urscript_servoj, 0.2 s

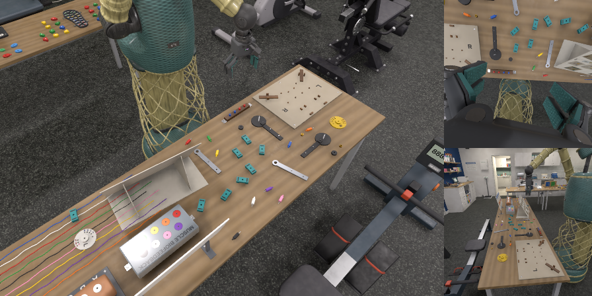R joints 155 -7 36 102 -11 -54 42, 621 138 425, 0 0 -100, 0 -100 0, 112. Torso joints 687. Base. Camera 1490 -418 1232, -54 29 -79, 47 88 0
servoj([2.7067, -0.1279, 0.6332, 1.7764, -0.1939, -0.9495, 0.7414])
rq_move(0)
set_torso([0.687])
set_base([0.000, 0.000, 0.0000])

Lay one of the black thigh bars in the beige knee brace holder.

servoj([2.7076, -0.1270, 0.6335, 1.7782, -0.1938, -0.9475, 0.7416])
set_base([0.000, 0.000, 0.1240])
